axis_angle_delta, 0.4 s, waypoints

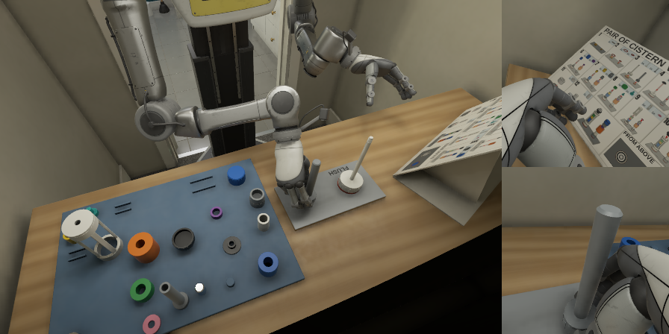R 558 37 37, 24 32 -92, 81 -59 1, 32, tips 14 25 134, 26 74 136, 7 73 136, -11 46 60. L 399 361 133, 89 -6 -46, -7 -100 0, 104, tips 9 10 133, 25 -112 135, 6 -113 135, -11 -113 131. Base. Camera 845 -191 600, -59 17 -79, 33 94 -3

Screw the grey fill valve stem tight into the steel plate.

right position: -0.1 0.3 0.0; rotation: 0.89 0.45 0.12 0.4; gripper: 3.2; thumb: 0.0 -0.1 0.0; index: 0.0 0.1 0.0; middle: 0.0 0.1 0.0; ring: 0.0 -0.1 0.0
left position: 0.0 0.0 0.0; rotation: -0.90 -0.21 -0.38 0.1; index: 0.0 0.0 0.0; middle: 0.0 0.0 0.0
